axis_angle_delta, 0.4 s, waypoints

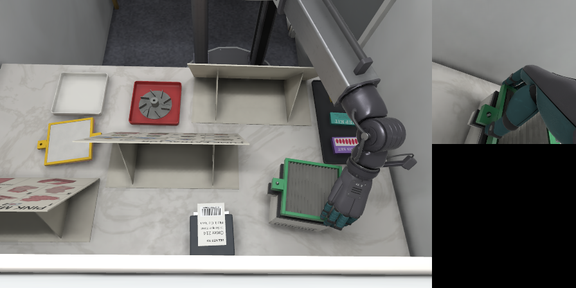R 903 175 177, -2 5 -100, 93 -36 -4, 84, tips 15 -6 123, 22 92 122, 4 95 123, -12 98 120, -28 89 104. Base. Camera 1035 -163 902, -40 4 -92, 4 100 3

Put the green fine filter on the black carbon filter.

position: 0.0 0.0 -1.2; rotation: -0.84 0.54 -0.01 0.1; gripper: 7.0; thumb: 0.3 6.6 -1.6; index: -0.1 -3.7 -0.2; middle: 0.0 -2.4 -0.2; ring: 0.1 -1.0 0.1; little: 0.0 0.0 0.0
